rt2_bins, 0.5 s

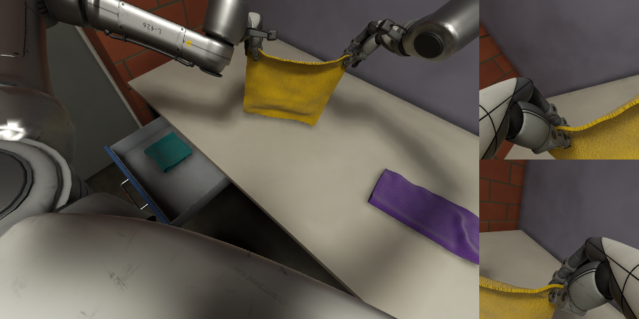R 725 -55 1099, 15 39 -91, 97 14 22, 0, tips 18 48 133, 25 62 137, 7 57 136, -11 52 131. L 677 199 1091, 32 -6 -95, -94 -16 -31, 0, tips 17 -42 136, 25 -54 136, 6 -55 137, -11 -52 132. Base. Head 22 58. Camera 121 27 1429, 49 20 -85, 37 -93 0

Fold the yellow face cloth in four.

0 99 122 101 126 134 130 255 128 128 128 128 128 128 128 128 128 128 128 128 100 123 102 128 135 128 255 128 128 129 128 128 128 128 128 128 128 128 128 128 128 128 128 128
